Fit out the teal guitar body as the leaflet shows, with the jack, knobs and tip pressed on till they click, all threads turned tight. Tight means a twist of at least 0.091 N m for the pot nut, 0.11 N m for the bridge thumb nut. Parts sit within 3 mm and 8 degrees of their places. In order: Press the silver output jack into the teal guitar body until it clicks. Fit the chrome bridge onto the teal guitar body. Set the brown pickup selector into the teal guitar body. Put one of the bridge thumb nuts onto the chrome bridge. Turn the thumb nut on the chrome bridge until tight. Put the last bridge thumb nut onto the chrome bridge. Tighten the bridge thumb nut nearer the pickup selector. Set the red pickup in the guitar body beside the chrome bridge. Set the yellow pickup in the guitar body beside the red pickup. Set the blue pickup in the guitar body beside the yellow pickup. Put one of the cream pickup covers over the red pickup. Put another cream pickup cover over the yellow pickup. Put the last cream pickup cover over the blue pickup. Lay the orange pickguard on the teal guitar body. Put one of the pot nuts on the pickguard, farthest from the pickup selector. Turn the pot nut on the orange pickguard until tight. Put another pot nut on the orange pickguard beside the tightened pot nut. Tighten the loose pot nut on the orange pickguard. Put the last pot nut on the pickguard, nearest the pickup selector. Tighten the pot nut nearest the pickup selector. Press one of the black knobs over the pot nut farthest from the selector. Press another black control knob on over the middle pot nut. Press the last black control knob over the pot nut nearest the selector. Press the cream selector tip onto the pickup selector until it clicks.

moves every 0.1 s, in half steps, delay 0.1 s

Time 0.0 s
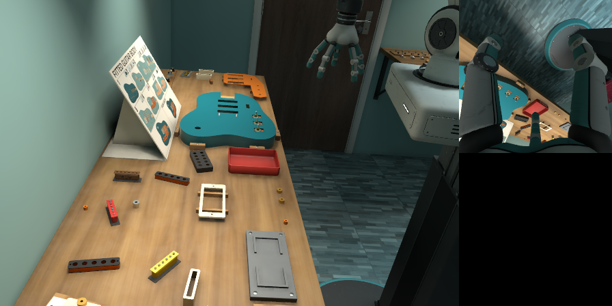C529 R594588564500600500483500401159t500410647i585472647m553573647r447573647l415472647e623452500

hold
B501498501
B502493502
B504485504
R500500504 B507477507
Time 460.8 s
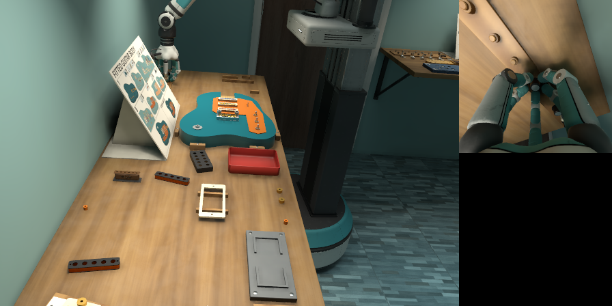C529 R439642668500600500496500600022t500482647i518494647m511515647r489516647l481494647e512508669

Rt500505500i495502500m497496500r503495500l505502500
Rt500505500i495502500m497495500r503495500l505502500
Rt500500499i494502499m500499499r501499499l501501499
Rt500504497i495501497m496495496r504494496l505502497
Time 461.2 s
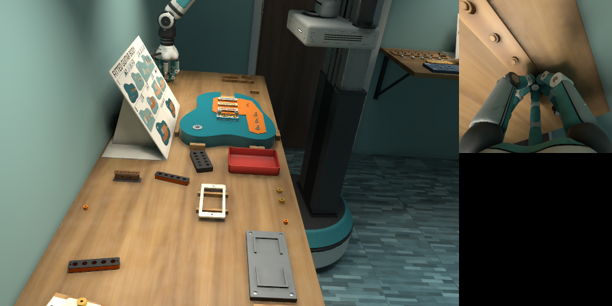C529 R439642668499600500496500600017t500484648i514496648m509513648r490513648l484495648e513507669

Rt500510494i488503492m492489492r509489492l512504493
Rt500514492i483505488m489484489r512484488l518506489
Ri483506489r512484488l518506489
R503492501t500513493l518505489
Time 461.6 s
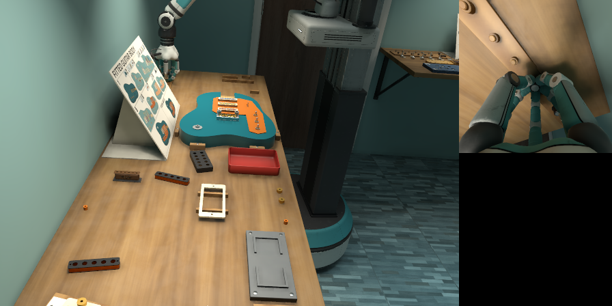C529 R439642668500600500496500600014t500486646i513496646m508511646r491512647l485495646e512508669

R503480501
R503460501r510484489
R506442494m489486490
R523428471
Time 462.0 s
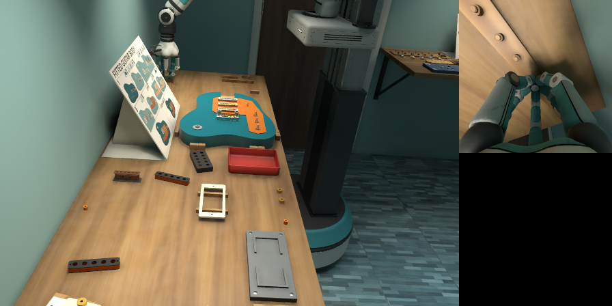C529 R439634668499600500496500600013t500486646i513496646m508511646r491512647l485496646e515502668

R544426446499498498500
R561446423
R570470407500498500500
R575488400500496500500
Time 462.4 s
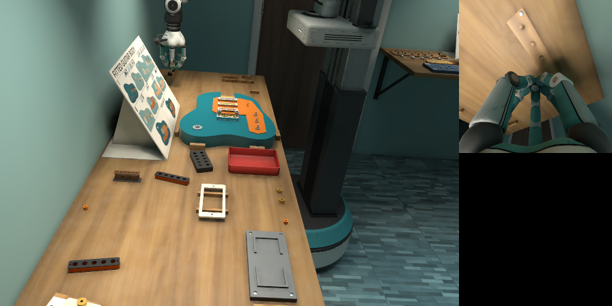C529 R449624655499600500495500600013t500486646i513496646m508511646r491512647l485495646e521490663

R575496400
R576500401499498498500
R576498401499496498500
R576498401
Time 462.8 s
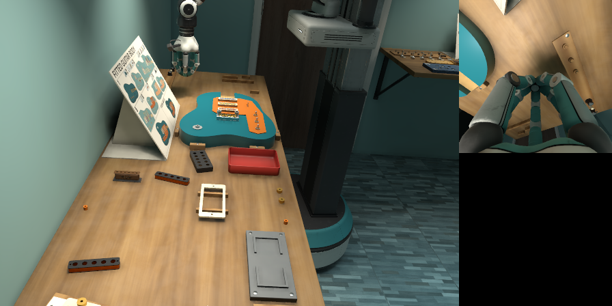C529 R465623633499600500493500600013t500486646i513496646m508511646r491512647l485495646e528483652

R579498402499496498500
R576498401498496501500r510483489l518504489
R576498401498496501500
R576498401499496498500
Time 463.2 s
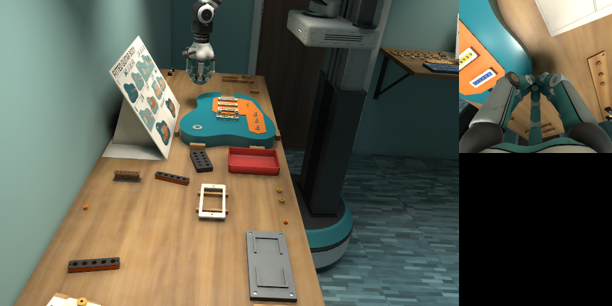C529 R483623609499600500490500599013t500485646i513496646m508511646r491512647l485495646e537478638

R577498403499496498500
R577498403499496498500
R576498401
R575498400497496499500
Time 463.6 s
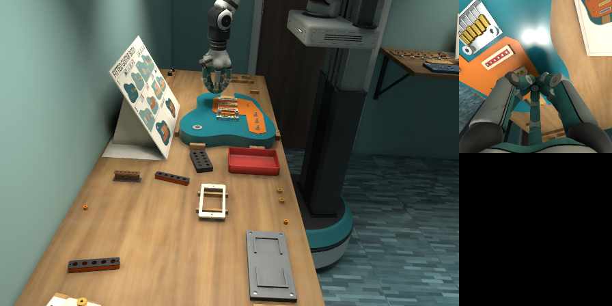C529 R497623591500600501487499599013t500485646i513496646m508512646r490511647l486494646e543477629

R574498402498496501500
R575498404i484503490r513486489l517508489
R577498403499496498500
R575498400m491486490r514486488l516509489
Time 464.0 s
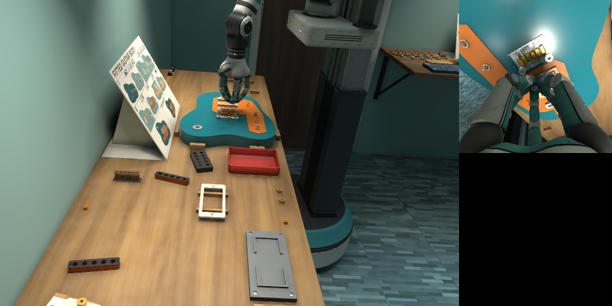C529 R515623567499600500484499599013t500486646i513497646m507512646r489511647l486493646e554479616

R574498402
R571502409498498501500
R563506420
R546514443
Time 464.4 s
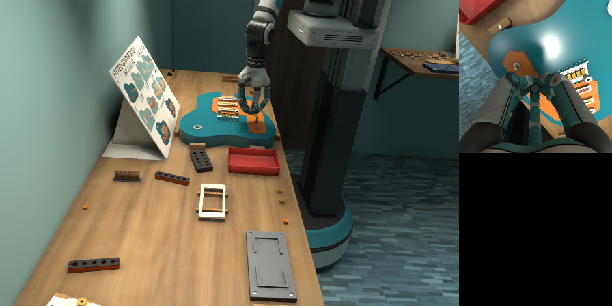C529 R530624547499600500483499598013t500486646i513497646m508512646r490511647l486494646e562484606

R529516466499498498500i483502490m491485490r514486488l516510489
R513510486
hold
hold
